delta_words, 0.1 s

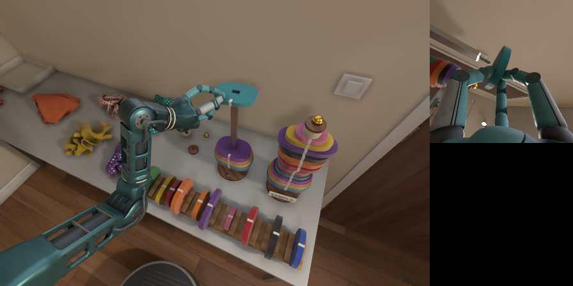R -11 416 458, 81 1 58, -1 -100 2, 9, tips 0 -23 152, 7 4 148, -7 4 152. Base. Camera 1692, -5 82 57, 100 6 0

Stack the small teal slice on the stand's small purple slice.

R up 1 away 7 tipaway 1 cw 1 tipleft 1 close 9t499516493i495497497m516486487 B500500500
